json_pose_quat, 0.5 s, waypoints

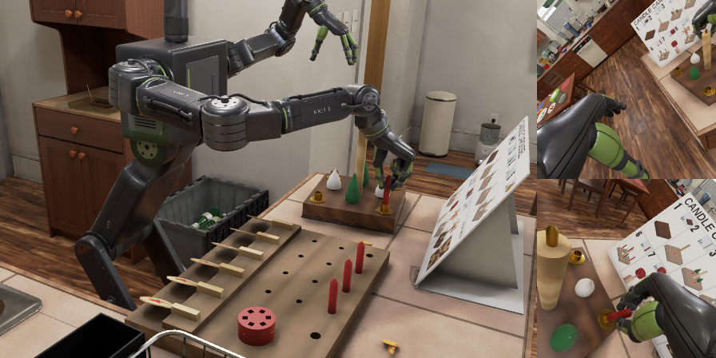R 617 -42 114, -4 -2 -100, 82 57 -5, 6, tips 15 32 124, 23 54 126, 6 53 125, -10 43 56, -22 41 51. L 340 341 321, 0 0 -100, -100 0 0, 96, tips 15 12 123, 21 -106 124, 4 -106 125, -13 -107 122, -28 -104 102. Base. Camera 813 -1186 563, -37 85 -37, 91 41 3
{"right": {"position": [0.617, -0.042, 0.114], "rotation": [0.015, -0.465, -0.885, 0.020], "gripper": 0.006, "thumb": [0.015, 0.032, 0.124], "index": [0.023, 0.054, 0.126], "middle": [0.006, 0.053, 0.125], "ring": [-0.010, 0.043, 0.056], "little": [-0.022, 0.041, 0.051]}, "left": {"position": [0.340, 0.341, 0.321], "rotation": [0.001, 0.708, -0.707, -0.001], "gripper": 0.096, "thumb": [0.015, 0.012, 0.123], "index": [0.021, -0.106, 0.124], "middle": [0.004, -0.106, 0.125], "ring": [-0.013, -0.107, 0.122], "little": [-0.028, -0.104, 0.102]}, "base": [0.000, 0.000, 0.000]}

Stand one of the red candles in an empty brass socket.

{"right": {"position": [0.617, -0.041, 0.113], "gripper": 0.023, "thumb": [0.015, 0.022, 0.124], "index": [0.024, 0.066, 0.126], "middle": [0.006, 0.066, 0.126], "ring": [-0.011, 0.042, 0.057], "little": [-0.022, 0.041, 0.053]}, "left": {"position": [0.340, 0.340, 0.321]}}
